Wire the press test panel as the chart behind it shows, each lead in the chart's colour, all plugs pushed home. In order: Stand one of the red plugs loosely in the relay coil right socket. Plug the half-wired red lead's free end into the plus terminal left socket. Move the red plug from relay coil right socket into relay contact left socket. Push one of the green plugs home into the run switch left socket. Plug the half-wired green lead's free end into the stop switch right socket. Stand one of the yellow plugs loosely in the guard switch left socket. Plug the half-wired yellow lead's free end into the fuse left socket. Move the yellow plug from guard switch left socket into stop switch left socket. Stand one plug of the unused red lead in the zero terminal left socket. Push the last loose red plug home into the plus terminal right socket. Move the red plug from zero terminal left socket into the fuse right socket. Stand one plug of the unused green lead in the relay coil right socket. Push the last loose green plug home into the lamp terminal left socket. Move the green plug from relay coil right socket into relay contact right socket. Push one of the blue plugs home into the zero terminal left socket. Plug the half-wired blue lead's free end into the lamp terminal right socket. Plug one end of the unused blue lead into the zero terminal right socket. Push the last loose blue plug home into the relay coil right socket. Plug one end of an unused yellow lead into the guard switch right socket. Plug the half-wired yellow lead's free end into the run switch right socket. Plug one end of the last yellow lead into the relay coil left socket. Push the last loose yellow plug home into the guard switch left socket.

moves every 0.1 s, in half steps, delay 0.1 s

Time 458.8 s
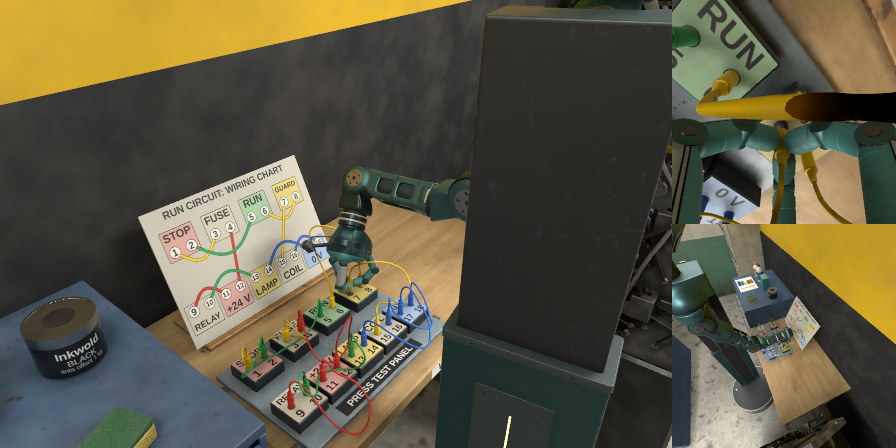C529 R499673494496600505536497593007t500488636i508505634m488507636e559604469

R498510499t500507496i494496496m509495494
R500510500i493496495m510494493
Ri492496495
Rt500507495
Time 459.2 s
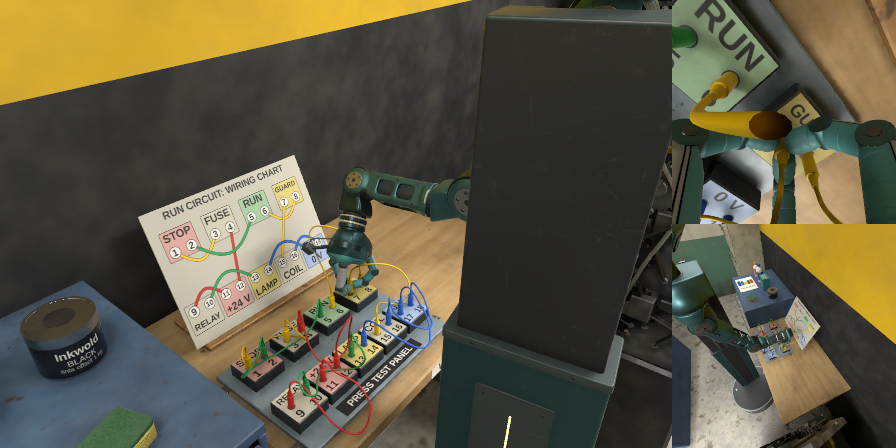C529 R499674494496600505536497593007t500488636i508505634m488507636e559604469

hold
R500500500
hold
hold
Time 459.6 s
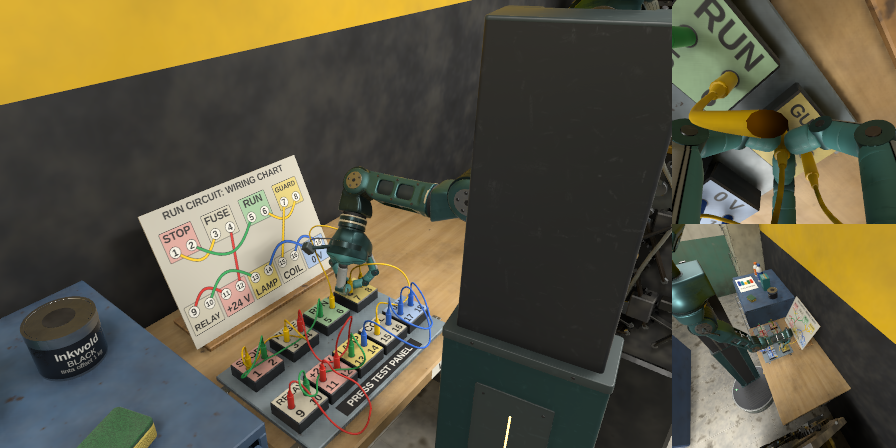C529 R499674494496600505536497593007t500488636i508505634m488507636e559604469

hold
R500500500
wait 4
Rt500506496i494496496m509495494
Rt500501498i499500499m504498497
Rt500496500i505503501m498501499
Rt500495501i506504502m497502500
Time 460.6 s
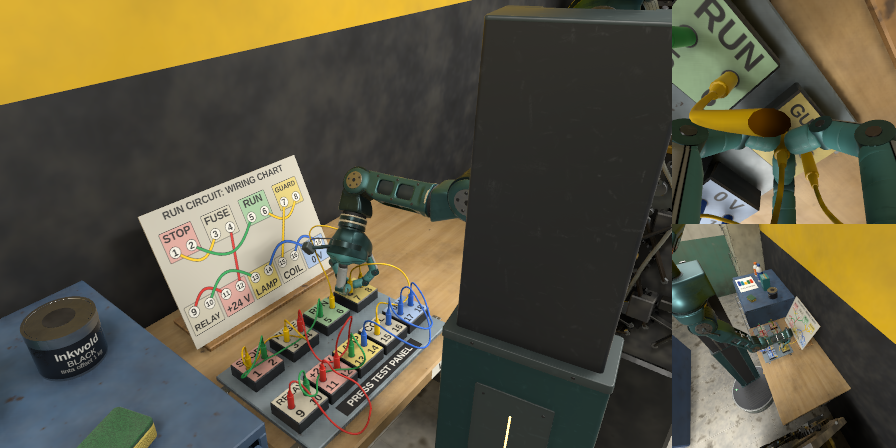C529 R499674494496600505536497593009t500486636i510506634m488507636e559604469

Rt500496501i507504503m496502501
Ri503502502
R501496498497500498500m499501500
R502492497491500493500
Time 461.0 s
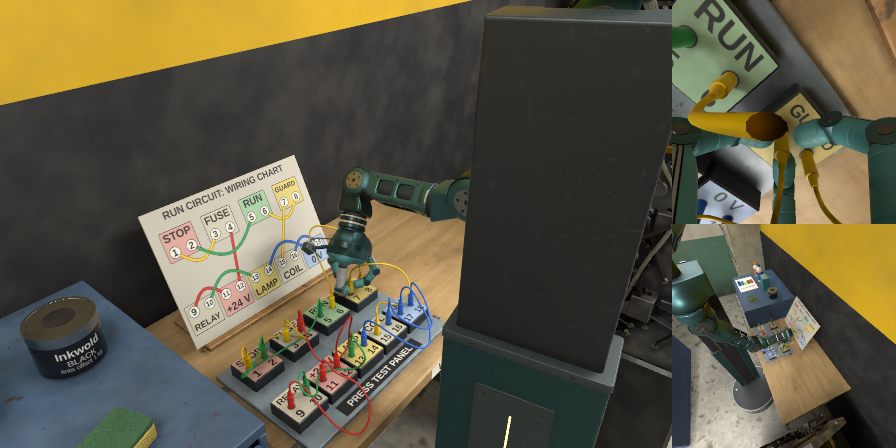C529 R499673494497600504536498593019t500482637i515509637m485509636e559604469

R502484497491500493500
R502478497
R502482497
R502492497
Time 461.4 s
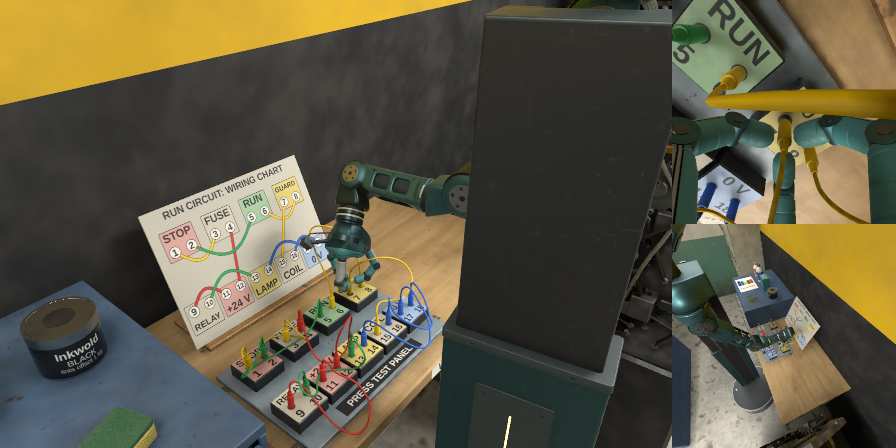C529 R499670494500600500536500593019t500482637i515509637m485509636e558603470

hold
Rt500501500i499499500
Rt500505500i495497500m504498501
Rt500505500
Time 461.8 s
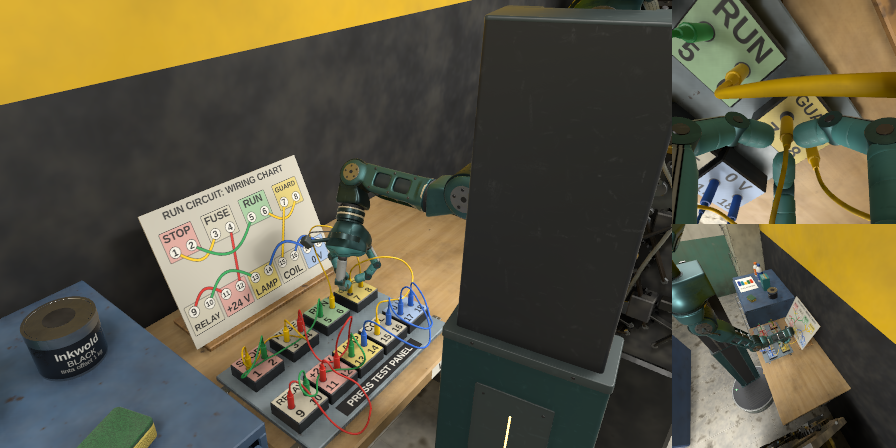C529 R499669493500600500536500593016t500484637i514508637m485509636e558603470

Rt500505500i495497499m504498500
Rt500505500i495497500m505497500
Rt500504500i495497500m505497500
Rt500505500i500500499m505497500
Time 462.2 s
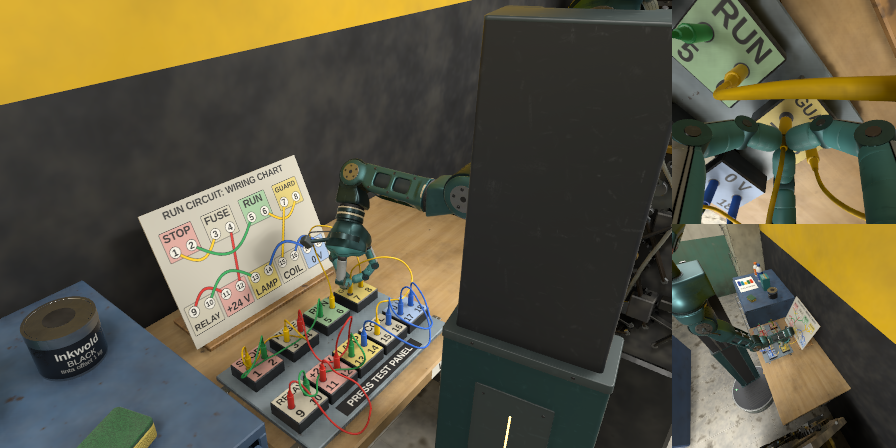C529 R499669494500600500536500593004t500490637i508505637m490506637e558603470

Rt500504497i494497495m506497495
Rt500505496i493496494m507496494
R500504500t500505496i492495495m507496494
R500508500i491495495m508495494
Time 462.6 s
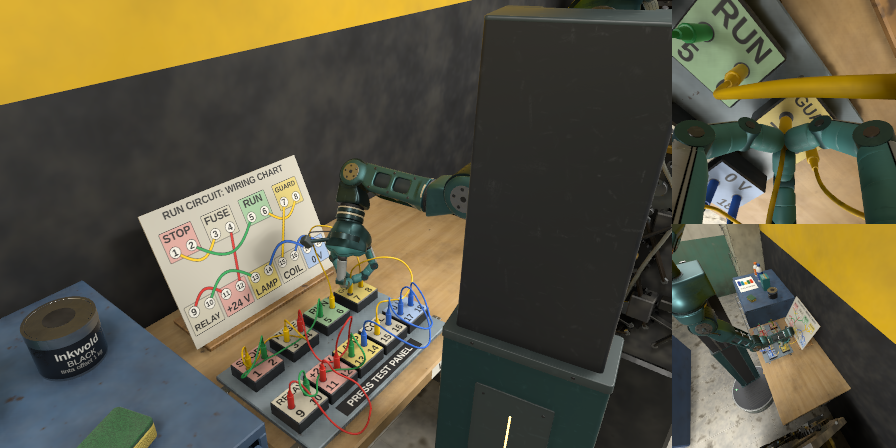C529 R499669494500600500536500593003t500491637i509505636m491505637e558603470

R500514500t500506496i490495494m509495494
R501518498m510494493
R501520498t500507495i489494492
R501522498m511494492
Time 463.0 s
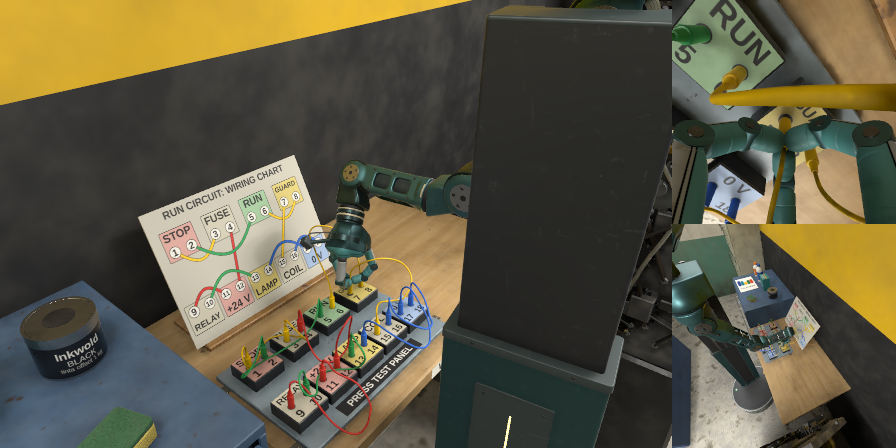C529 R499671494499600500536500593003t500491636i509505637m491505637e557603471

R501522498t500508494i488493491m512493491
R504524498
R504526498t500509494i487492491m513493491
Ri486492490
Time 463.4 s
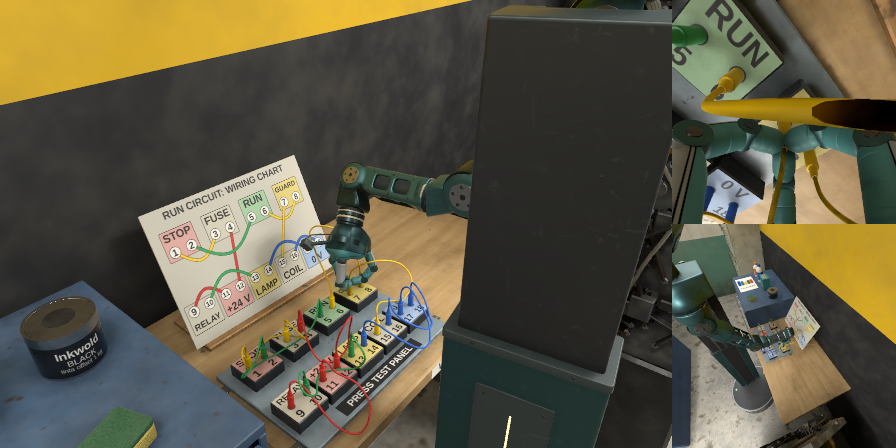C529 R499671494499600500536500593003t500491635i509505636m491505636e557602471

Rt500510494i485492490m514492490
hold
Rt500511493i484491489m515491489
R502516497t500508495i487492491m513493491
R500504500500500500500t500500498i496498496m504498496
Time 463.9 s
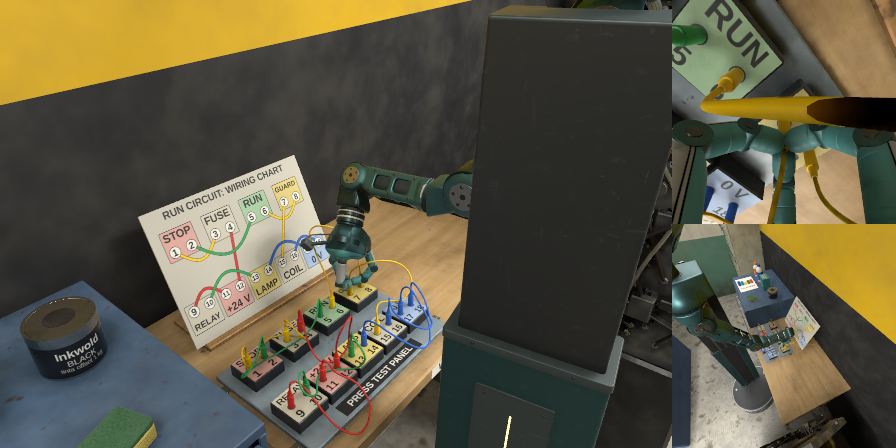C529 R499671494499600500536500593003t500491635i509505636m491505636e557602471

R500496500t500490501i507504500m494504500
R498490499m493504501
R504474495t500494502i506503502m495503502
R512458489502502501500t500497500i504502501m497502501
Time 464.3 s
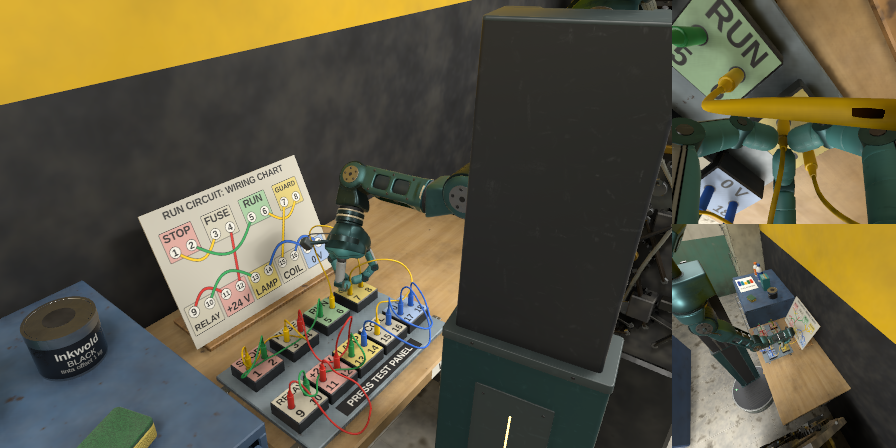C529 R499670494499600500536500593017t500482636i514508636m486508636e558603470

R519438482502506504500t500496500i505503501m496503500
R525418479503512510500t500490500i509505500m491505500
R526408493503518512500t500486501i513507501m487507501
R526406516504524514500t500486506i514508508m485509508
